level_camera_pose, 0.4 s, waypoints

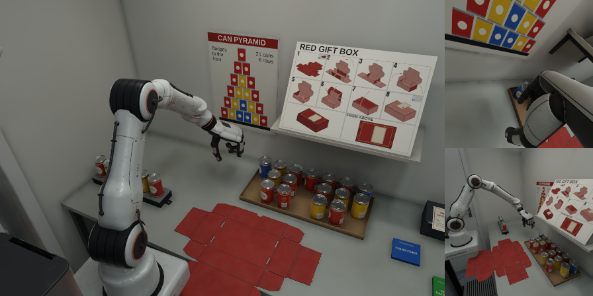R -25 869 1164, -1 100 0, 96 1 28, 41, tips 21 23 176, 21 109 178, 9 62 105, -14 58 94, -30 56 85. Base. Camera 1011, -4 58 81, 100 6 0
R494717541499600500596501528041t500500500i500500500m500500500r500500500l500500500 B500500500

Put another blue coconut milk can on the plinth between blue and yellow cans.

R532721545500600500597500525041m500500499
